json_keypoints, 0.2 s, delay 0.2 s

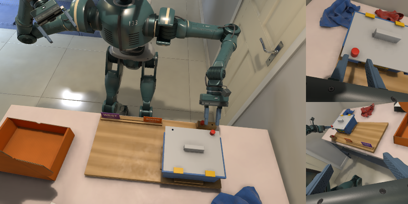R 267 -215 367, 49 68 -54, 67 -69 -26, 110. L 479 473 168, 77 8 -64, 10 -100 0, 37. Base. Camera 906 240 868, -57 -4 -82, -14 99 5
{"right": {"points": [207.9, -297.2, 432.6, 222.9, -170.5, 384.1, 310.6, -260.4, 350.5]}, "left": {"points": [387.4, 463.4, 244.8, 482.1, 444.0, 168.1, 476.6, 501.0, 168.3]}, "base": [0.0, 0.0, 0.000]}

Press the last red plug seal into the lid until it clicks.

{"right": {"points": [207.9, -297.2, 432.8, 222.9, -170.5, 384.3, 310.6, -260.5, 350.8]}, "left": {"points": [355.4, 471.2, 225.7, 444.4, 434.1, 148.8, 449.9, 491.0, 148.9]}, "base": [-0.1, 0.2, 0.000]}
